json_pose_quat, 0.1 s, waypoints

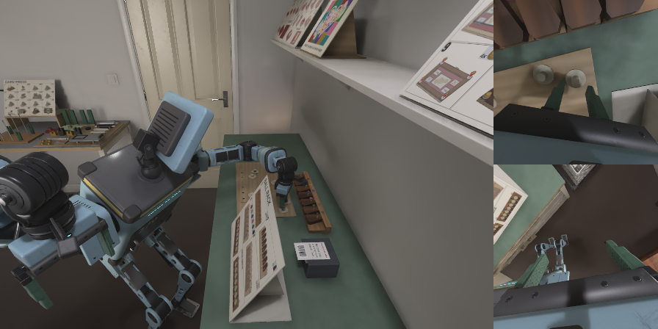R 376 -381 385, 0 0 -100, 0 -100 0, 110. L 521 384 55, 0 1 -100, 7 -100 -1, 40. Base. Camera 794 -489 793, -41 76 -51, 88 47 0
{"right": {"position": [0.376, -0.381, 0.385], "rotation": [0.001, 1.000, 0.000, 0.000], "gripper": 0.110}, "left": {"position": [0.521, 0.384, 0.055], "rotation": [0.007, -0.999, -0.034, 0.001], "gripper": 0.040}, "base": [0.000, 0.000, 0.000]}

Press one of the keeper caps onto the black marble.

{"right": {"position": [0.376, -0.380, 0.385], "rotation": [0.000, 1.000, 0.000, 0.000]}, "left": {"position": [0.522, 0.384, 0.054], "rotation": [0.003, -1.000, -0.031, 0.002]}, "base": [0.000, -0.001, 0.000]}
